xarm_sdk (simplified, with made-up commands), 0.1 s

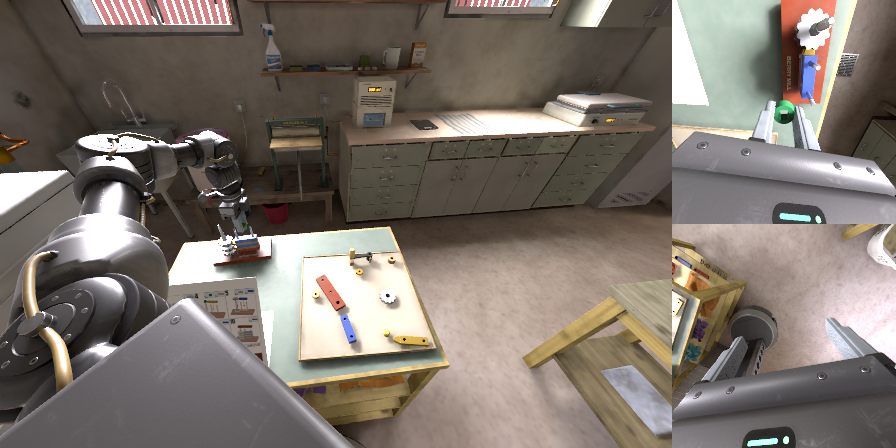R 449 -468 1203, 0 0 -100, 0 -100 0, 110. L 431 676 994, 0 0 -100, 85 53 0, 25. Base. Head 35 41. Camera 119 49 1546, 61 43 -66, 57 -82 0
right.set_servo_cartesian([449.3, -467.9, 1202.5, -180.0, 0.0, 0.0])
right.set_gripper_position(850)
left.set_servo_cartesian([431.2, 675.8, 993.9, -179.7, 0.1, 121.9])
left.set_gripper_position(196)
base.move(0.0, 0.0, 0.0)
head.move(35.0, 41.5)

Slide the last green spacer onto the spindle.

right.set_servo_cartesian([449.6, -468.3, 1202.4, -180.0, 0.0, 0.0])
left.set_servo_cartesian([414.3, 726.2, 1000.7, -180.2, -0.4, 121.4])
left.set_gripper_position(0)
base.move(-0.1, 0.0, 0.0)
